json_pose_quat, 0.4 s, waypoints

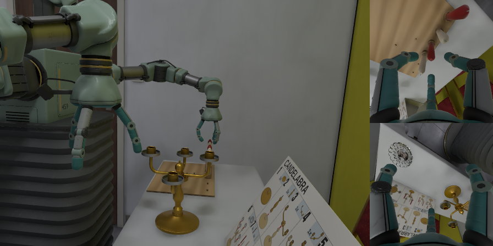R 329 -328 309, 0 0 -100, 0 100 0, 142, tips 0 -82 147, 71 41 147, -71 41 147. L 556 406 176, 0 0 -100, 47 88 0, 60, tips 0 38 146, 33 -19 147, -33 -19 147. Base. Camera 551 -845 464, -9 98 -17, 99 10 4
{"right": {"position": [0.329, -0.328, 0.309], "rotation": [0.001, 0.000, -1.000, 0.000], "gripper": 0.142, "thumb": [0.000, -0.082, 0.147], "index": [0.071, 0.041, 0.147], "middle": [-0.071, 0.041, 0.147]}, "left": {"position": [0.556, 0.406, 0.176], "rotation": [0.001, -0.242, -0.970, 0.000], "gripper": 0.060, "thumb": [0.000, 0.038, 0.146], "index": [0.033, -0.019, 0.147], "middle": [-0.033, -0.019, 0.147]}, "base": [0.000, 0.000, 0.000]}

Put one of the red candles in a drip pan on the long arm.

{"right": {"position": [0.329, -0.329, 0.309]}, "left": {"position": [0.556, 0.406, 0.121], "rotation": [-0.004, -0.241, -0.970, 0.005], "gripper": 0.040, "thumb": [0.000, 0.027, 0.146], "index": [0.024, -0.014, 0.147], "middle": [-0.024, -0.014, 0.147]}}
